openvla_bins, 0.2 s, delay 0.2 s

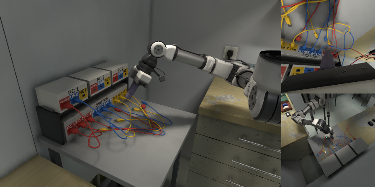R -49 10 780, -50 83 23, 27 41 -87, 0. Base. Camera 502, 3 -90 -43

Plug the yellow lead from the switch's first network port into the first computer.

111 156 135 128 128 128 0 128 128 128
